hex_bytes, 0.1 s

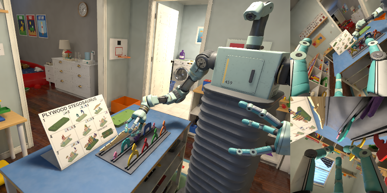R -50 522 870, -44 57 -69, 85 1 -53, 30, tips 0 -23 147, 20 11 146, -20 12 146. L 316 237 473, -76 7 65, 65 16 74, 142, tips 0 82 147, 71 -41 147, -71 -41 147. Base. Camera 652, 2 32 95, 100 -7 0

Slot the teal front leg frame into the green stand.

8087FF800800800800C95800800800800800800800800800800800800800800800000800800800800800800800800800800800800
